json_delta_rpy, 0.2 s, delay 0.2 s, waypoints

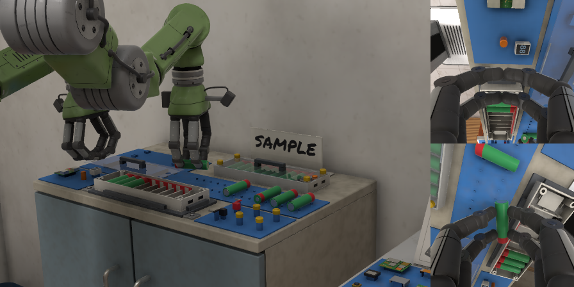R 474 -52 63, 1 0 -100, -92 -40 -1, 12, tips 18 -14 146, 18 14 146, -18 14 146, -18 -14 146. L 404 152 48, 0 -17 -99, 100 -1 0, 0, tips 18 8 130, 18 -5 130, -18 -6 130, -18 6 130. Base. Camera -505 -939 427, 74 63 -24, 64 -77 -4

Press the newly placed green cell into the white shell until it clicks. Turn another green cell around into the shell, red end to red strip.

{"right": {"position": {"x": -27.8, "y": 27.5, "z": -0.6}, "rotation": {"roll": 0.1, "pitch": 0.4, "yaw": -44.8}, "grip": 0.00, "thumb": {"thumb_x": 0.0, "thumb_y": 10.7, "thumb_z": -4.3}, "index": {"index_x": 0.0, "index_y": -15.9, "index_z": -6.5}, "middle": {"middle_x": 0.0, "middle_y": -14.7, "middle_z": -6.0}, "ring": {"ring_x": 0.0, "ring_y": 15.2, "ring_z": -6.3}}, "left": {"position": {"x": 0.0, "y": -0.1, "z": 0.0}, "rotation": {"roll": 0.3, "pitch": 0.0, "yaw": 0.0}, "thumb": {"thumb_x": 0.0, "thumb_y": -1.3, "thumb_z": -0.9}, "index": {"index_x": 0.0, "index_y": 1.9, "index_z": -1.1}, "middle": {"middle_x": 0.0, "middle_y": 2.7, "middle_z": -1.1}, "ring": {"ring_x": 0.0, "ring_y": -2.5, "ring_z": -1.2}}, "base": {"forward": 0.8, "left": -0.6, "turn_left": 0.0}}
